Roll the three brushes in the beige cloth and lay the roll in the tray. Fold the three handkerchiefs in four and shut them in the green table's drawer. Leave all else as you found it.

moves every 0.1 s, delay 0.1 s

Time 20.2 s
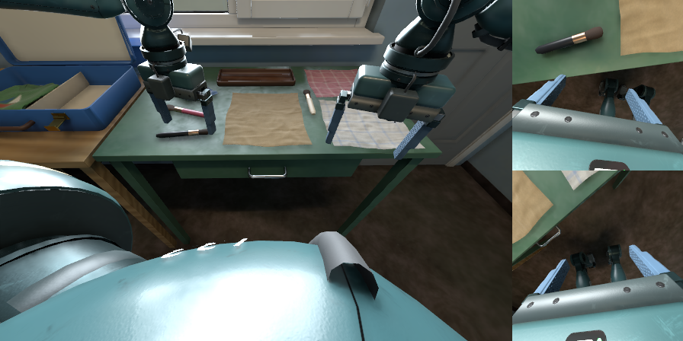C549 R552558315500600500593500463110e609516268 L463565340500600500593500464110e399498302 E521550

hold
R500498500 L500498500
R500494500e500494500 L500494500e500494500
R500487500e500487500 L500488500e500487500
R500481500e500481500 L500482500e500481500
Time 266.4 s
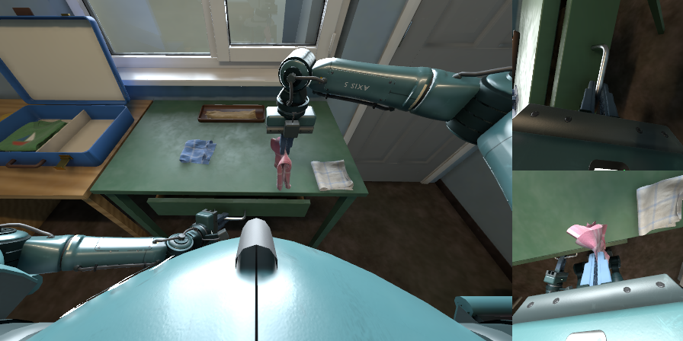C549 R522591345500600500600500499003e587535308 L478650323542560568499575434010e389580272 E500550

L500502463493501499500
L500502461492501499500
L501502460492501499500
L501502460492500499500
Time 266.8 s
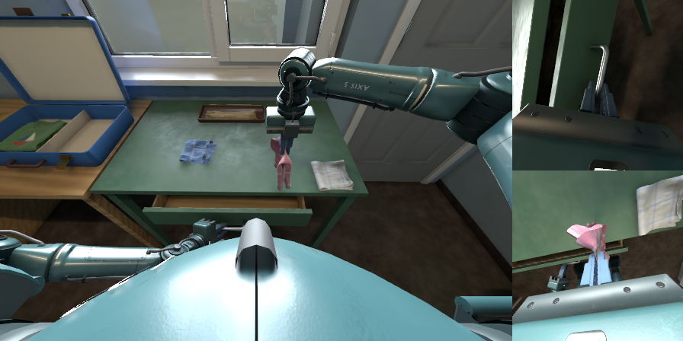C549 R522591345500600500600500499003e587535308 L477650312542564564499571429010e386580269 E500550

L501502460492500499500e495499493
L501502460492501499500
L501502461492501499500
L501503464492501499500
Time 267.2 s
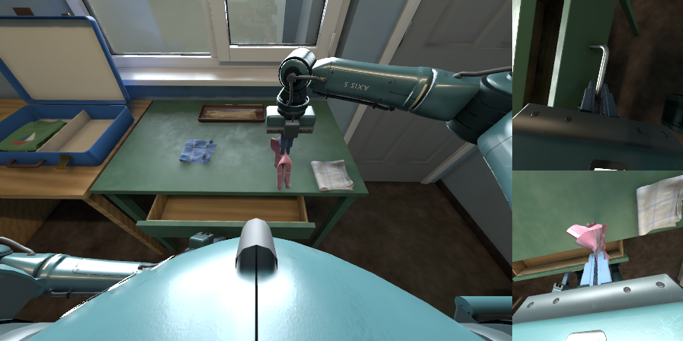C549 R522590345500600500600500499003e587535308 L477650300542569559499565424010e385580266 E500550

L501502474
hold
hold
hold
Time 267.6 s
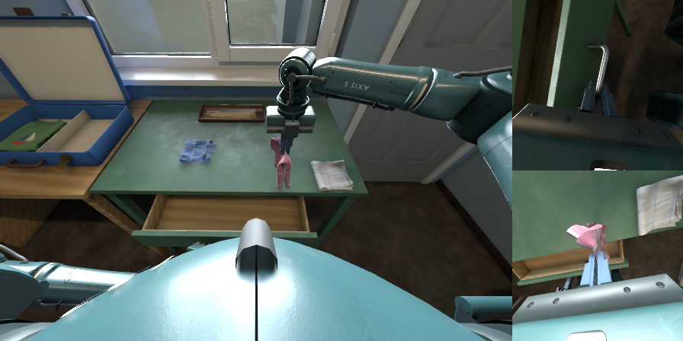C549 R522590345500600500600500499003e587535308 L477650295542571556499562422010e384580265 E500550

hold
R500499499e500501500 Le498502499
Re500504500 L502501489e497504499
R500498500e500506500 Le496507499
R500498500e499508500 Le495509498
Re499509500 Le495511499
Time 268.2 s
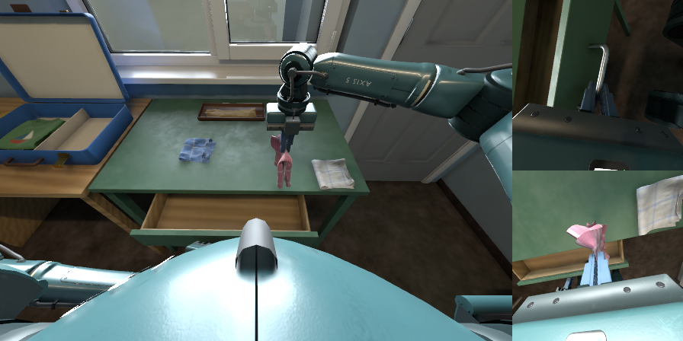C549 R522586345500600500600500499003e587534308 L477646295542571556499562422010e383579265 E500550

Re499509500 Le495512499
Re499510500 Le495512499
R500500499e499509500 L503502491e496512499
Re499507500 Le497510499
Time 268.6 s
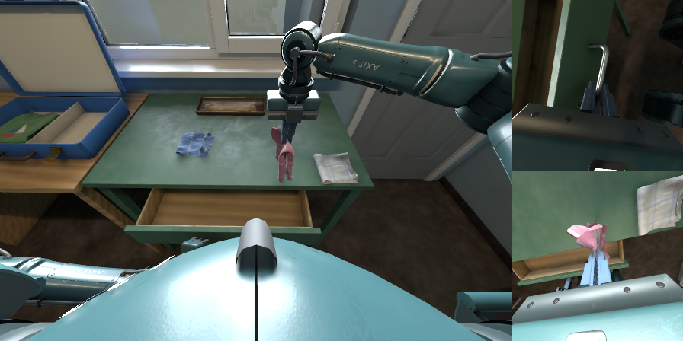C549 R522578345500600500600500499003e587530308 L477638294542571556499562422010e381575266 E500550

L503503491
R500500500e499503500 Le499505499
hold
hold
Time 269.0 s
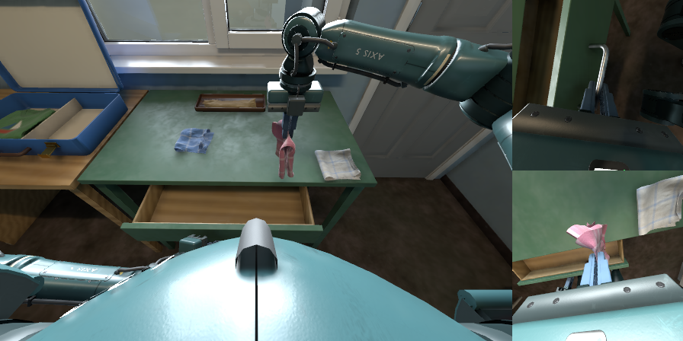C549 R522575345500600500600500499003e587528308 L477635295542571556499562422010e381574266 E500550

hold
hold
L503503491497500499500
L503503489496500499500
L503503487494500499500
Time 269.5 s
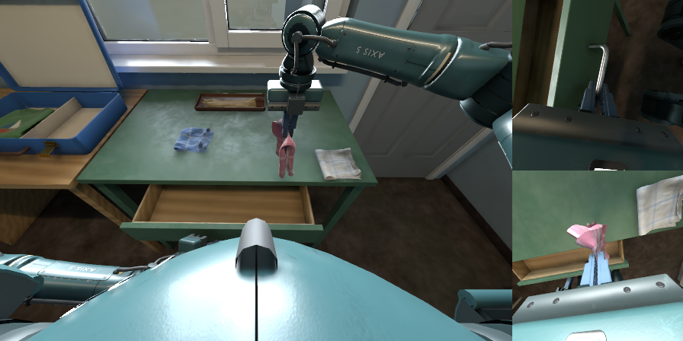C549 R522575345500600500600500499003e587528308 L477635294542572556499562421010e381574266 E500550

L503503482492501499500
L503503479490501498500
L503503477488500498500
L504503477487500498500
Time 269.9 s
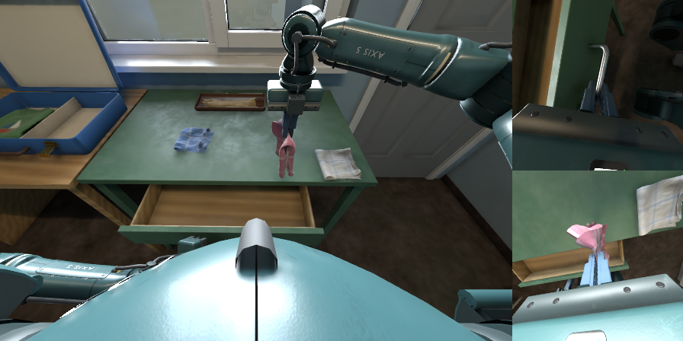C549 R522575345500600500600500499003e587528308 L476635291542577549499554416010e380573266 E500550

L504503477487500498500
L504503476487500498500
L504503476488500498500
L505503478488500498500
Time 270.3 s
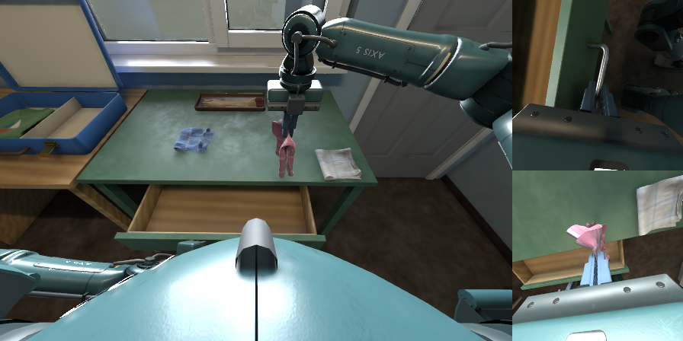C549 R522575345500600500600500499003e587528308 L476635285541583539498543410010e380571267 E500550

L505503481490500498500
L505503484492500497500
hold
hold
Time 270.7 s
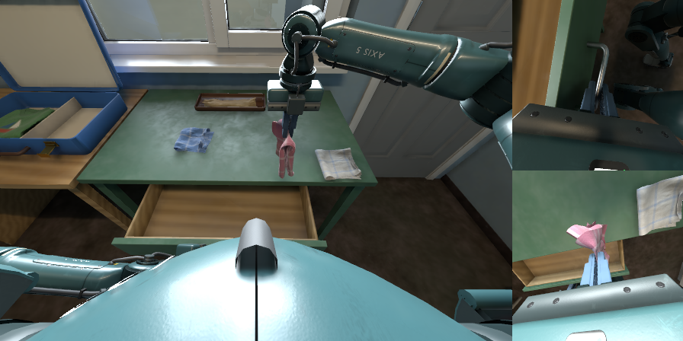C549 R522575345500600500600500499003e587528308 L476635282541585533498537407010e380570267 E500550

hold
L504502495497500498500
L503501499498500499500
L503501500
hold
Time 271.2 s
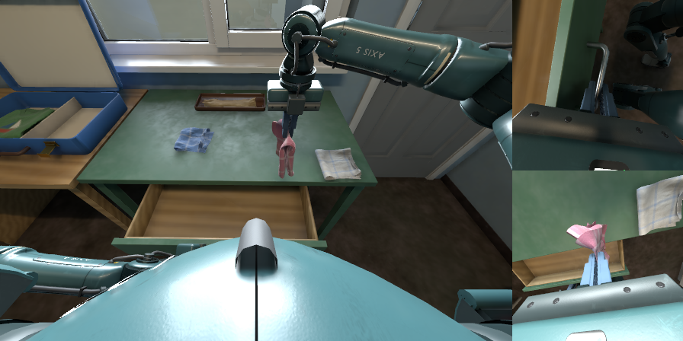C549 R522575345500600500600500499003e587528308 L476635283541585532498536407010e380570268 E500550

L503501500
hold
L503501500500499499514
hold
hold
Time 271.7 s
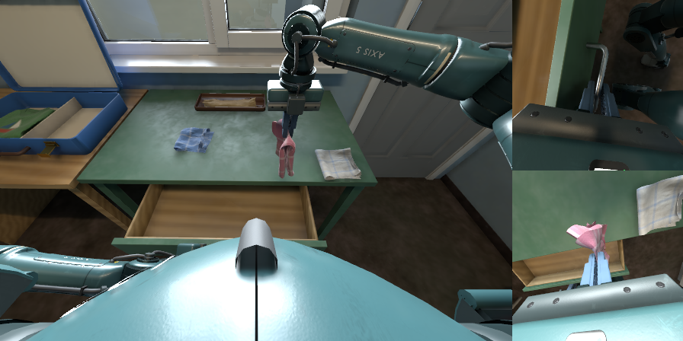C549 R522575345500600500600500499003e587528308 L477635282542585532498536407022e380571268 E500550

hold
hold
hold
hold
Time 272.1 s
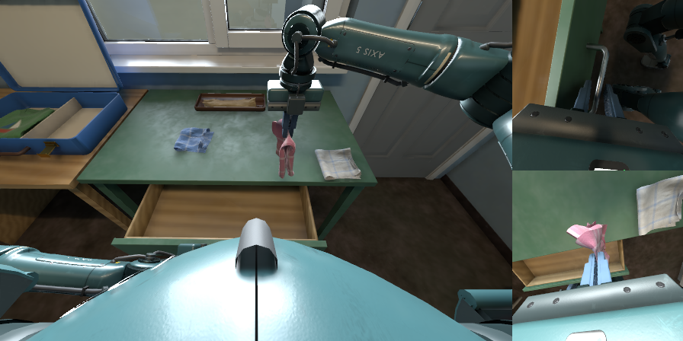C549 R522575345500600500600500499003e587528308 L477635283542585532499536407024e380571268 E500550

L499499500499501498500
L499498499498501497500
L497495498496501494500
L496492497494502492500
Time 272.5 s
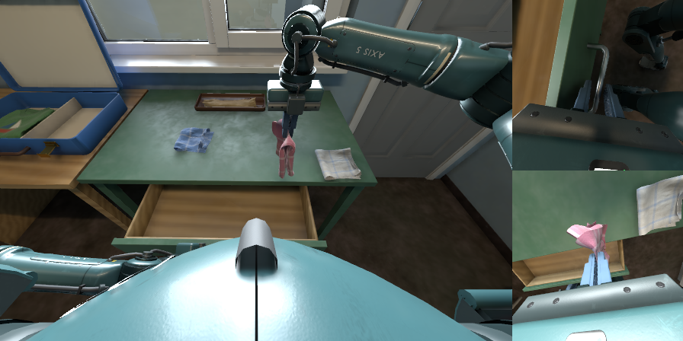C549 R522575345500600500600500499003e587528308 L476634282546584529499533405024e378568267 E500550

L493490497493503491500
L492489497492502490500
L491487497492502489500
L490487498492502489500
